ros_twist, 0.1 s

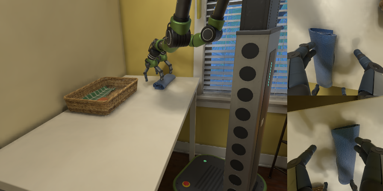R 572 -248 842, -12 -3 -99, -95 -27 12, 98, tips 0 -58 145, 12 57 147, -12 57 147. L 520 -58 841, -12 -4 -99, 95 27 -13, 99, tips 0 58 146, 12 -57 147, -12 -57 147. Base. Camera -321 984 1220, 63 -69 -35, -75 -65 -7

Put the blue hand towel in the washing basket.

right_twist: {linear: {x: -0.042, y: -0.016, z: 0.010}, angular: {x: 0.01, y: -0.30, z: -0.01}}
right_gripper: {position: 0.098}
right_thumb: {thumb_x: 0.000, thumb_y: 0.000, thumb_z: 0.000}
right_index: {index_x: 0.000, index_y: 0.000, index_z: 0.000}
right_middle: {middle_x: 0.000, middle_y: 0.000, middle_z: 0.000}
left_twist: {linear: {x: -0.063, y: -0.021, z: 0.019}, angular: {x: 0.01, y: -0.32, z: 0.00}}
left_gripper: {position: 0.098}
left_thumb: {thumb_x: 0.000, thumb_y: 0.000, thumb_z: 0.000}
left_index: {index_x: 0.000, index_y: 0.000, index_z: 0.000}
left_middle: {middle_x: 0.000, middle_y: 0.000, middle_z: 0.000}
cmd_vel: {linear: {x: 0.000, y: 0.000}, angular: {z: 0.00}}
